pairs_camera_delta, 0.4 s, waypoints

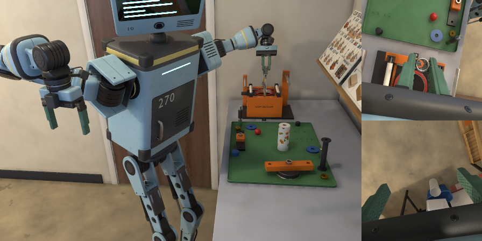R -320 19 933, 8 90 43, 91 12 -41, 110. L 475 -293 1807, -3 100 -6, -98 -1 19, 20. Base. Camera 1627, -7 -90 -43

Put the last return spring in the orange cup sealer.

R: position x=+0 y=+0 z=+0 rotation rx=-0.1 ry=+0.0 rz=+0.0 | L: position x=+5 y=+72 z=+34 rotation rx=-0.6 ry=+0.1 rz=-0.2 grip=-11 | base forward=+0 left=+0 turn_left=+0.0
